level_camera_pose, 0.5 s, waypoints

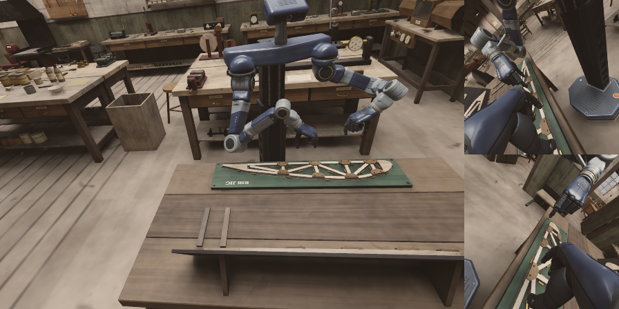R 285 681 974, 1 100 -1, 100 -1 -9, 43, tips 15 7 124, 15 86 125, 7 43 74, -10 41 65, -21 39 59. L 514 645 997, 0 100 0, 99 0 -11, 43, tips 15 -7 124, 15 -87 125, 6 -44 74, -10 -41 66, -22 -39 59. Base. Camera 807, -6 58 81, 99 10 0
R571670493501600499600499491043t500500500i500500500m500500500r500500500l500500500 L629661499500600500599500489043t500500500i500500500m500500500r500500500l500500500 B500500500

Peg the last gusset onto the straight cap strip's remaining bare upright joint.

R565664496500600500600500491043i500499500r500499501 Lm500500499
